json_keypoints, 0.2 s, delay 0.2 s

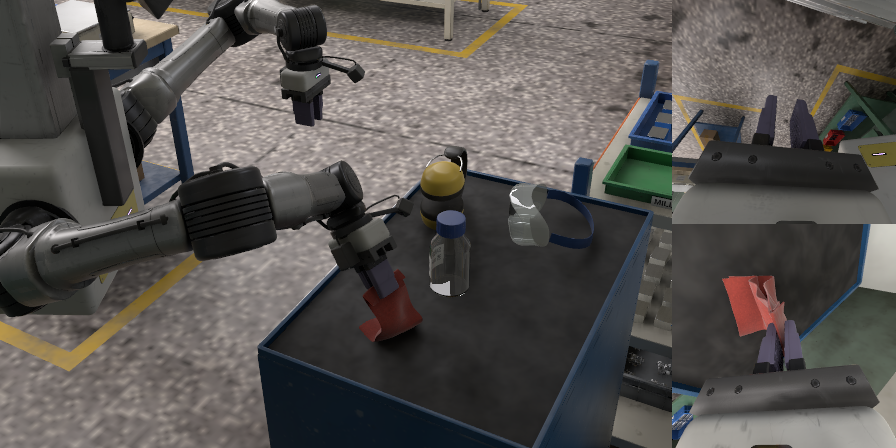R 547 -97 88, 45 -38 -81, 62 -51 59, 7. L 391 288 205, 0 0 -100, -40 -92 0, 20. Base. Camera 604 -1106 863, -10 83 -54, 99 9 -5
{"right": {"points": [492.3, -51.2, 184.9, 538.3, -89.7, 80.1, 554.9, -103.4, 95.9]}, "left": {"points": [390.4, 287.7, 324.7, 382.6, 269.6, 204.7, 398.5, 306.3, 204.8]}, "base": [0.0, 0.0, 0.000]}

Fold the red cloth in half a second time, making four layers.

{"right": {"points": [504.1, -60.6, 253.3, 522.5, -76.4, 135.1, 541.4, -91.9, 142.9]}, "left": {"points": [390.0, 287.6, 324.7, 382.4, 269.8, 204.6, 398.3, 306.5, 204.8]}, "base": [-0.2, 0.1, 0.000]}
